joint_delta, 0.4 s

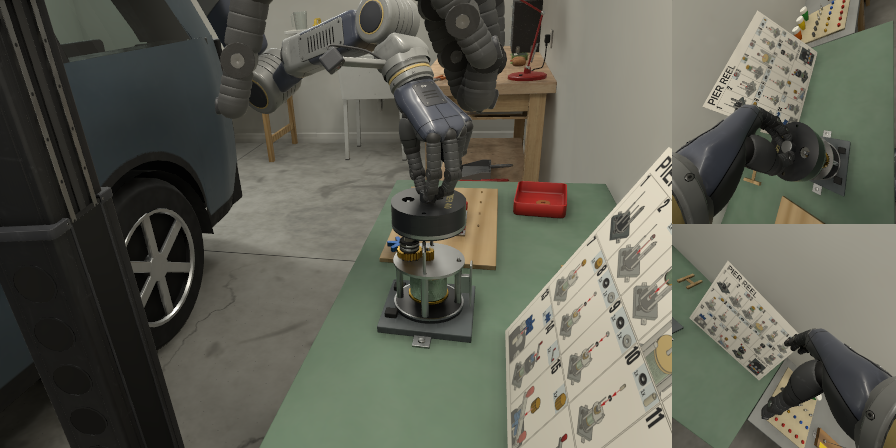R joints 93 49 -53 120 60 -100 1, 369 -393 1248, 0 0 -100, 100 0 0, 96, tips 15 -12 123, 21 106 124, 4 106 125, -13 107 122, -28 104 102. L joints 25 24 -60 93 35 -70 -22, 440 -18 1047, 0 0 -100, -49 87 0, 13, tips 15 -32 124, 24 -61 126, 6 -61 125, -10 -43 56, -22 -42 51. Torso joints 817. Base. Camera 387 -644 1288, -11 90 -42, 99 8 -8

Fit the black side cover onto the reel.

L502489498489490515497487t503483494i498510497m500507497r500500500l501501501 B500500500
